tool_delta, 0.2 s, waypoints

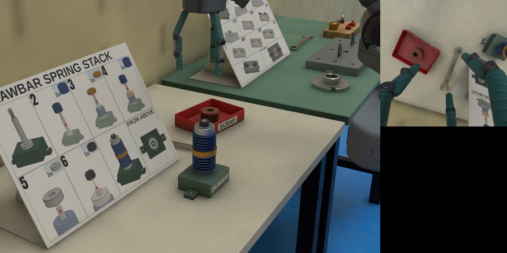R 31 432 1305, 0 100 0, 56 0 -83, 100. Camera 631, 0 41 91, 100 0 0

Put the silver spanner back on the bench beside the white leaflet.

done
